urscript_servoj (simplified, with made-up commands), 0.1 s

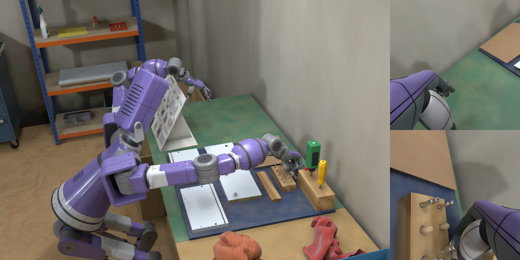R joints 137 19 -95 37 89 -54 -30, 806 -204 869, 25 -37 -90, 76 65 -5, 2, tips 14 35 124, 16 60 126, 6 44 70, -10 41 61. L joints 35 114 26 105 105 -70 25, 503 364 1013, 0 0 -100, -100 1 0, 96, tips 15 12 123, 21 -106 124, 4 -106 125, -13 -107 122. Torso joints 222. Base. Camera 136 -1660 1999, 14 86 -49, 98 -20 -6
right: servoj([2.3854, 0.3398, -1.6619, 0.6480, 1.5568, -0.9348, -0.5320])
right: rq_move(250)
right: set_thumb([0.014, 0.035, 0.124])
right: set_index([0.016, 0.060, 0.126])
right: set_middle([0.006, 0.044, 0.070])
right: set_ring([-0.010, 0.041, 0.061])
left: servoj([0.6171, 1.9912, 0.4555, 1.8275, 1.8286, -1.2211, 0.4352])
left: rq_move(0)
left: set_thumb([0.015, 0.012, 0.123])
left: set_index([0.021, -0.106, 0.124])
left: set_middle([0.004, -0.106, 0.125])
left: set_ring([-0.013, -0.107, 0.122])
set_torso([0.222])
set_base([0.000, 0.000, 0.0000])

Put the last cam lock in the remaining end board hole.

right: servoj([2.3848, 0.3393, -1.6620, 0.6469, 1.5569, -0.9342, -0.5328])
right: rq_move(255)
right: set_thumb([0.015, 0.040, 0.123])
right: set_index([0.017, 0.055, 0.125])
right: set_middle([0.007, 0.044, 0.069])
